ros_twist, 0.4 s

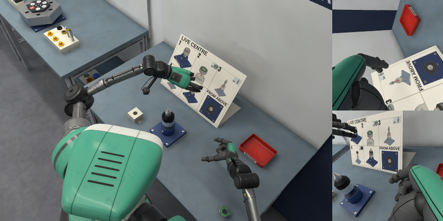R 454 -31 201, -21 79 -57, 97 25 -1, 62, tips 15 -6 124, 15 99 125, 6 44 75, -10 40 66, -21 39 59. L 590 237 274, 71 17 -68, -20 98 3, 96, tips 15 12 123, 24 -105 124, 6 -106 125, -10 -40 66, -21 -39 60. Base. Camera -60 -335 1170, 42 46 -78, 74 -68 0

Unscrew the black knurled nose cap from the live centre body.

right_twist: {linear: {x: 0.000, y: 0.000, z: 0.000}, angular: {x: 0.00, y: 0.00, z: 0.00}}
right_gripper: {position: 0.063}
right_thumb: {thumb_x: 0.000, thumb_y: 0.000, thumb_z: 0.000}
right_index: {index_x: 0.000, index_y: 0.000, index_z: 0.000}
right_middle: {middle_x: 0.000, middle_y: 0.000, middle_z: 0.000}
right_ring: {ring_x: 0.000, ring_y: 0.000, ring_z: 0.000}
right_little: {little_x: 0.000, little_y: 0.000, little_z: 0.000}
left_twist: {linear: {x: -0.118, y: -0.002, z: -0.028}, angular: {x: -0.19, y: 1.05, z: -0.15}}
left_gripper: {position: 0.096}
left_thumb: {thumb_x: 0.000, thumb_y: 0.000, thumb_z: 0.000}
left_index: {index_x: 0.000, index_y: 0.000, index_z: 0.000}
left_middle: {middle_x: 0.000, middle_y: 0.000, middle_z: 0.000}
left_ring: {ring_x: 0.000, ring_y: 0.000, ring_z: 0.000}
left_little: {little_x: 0.000, little_y: 0.000, little_z: 0.000}
cmd_vel: {linear: {x: 0.000, y: 0.000}, angular: {z: 0.000}}
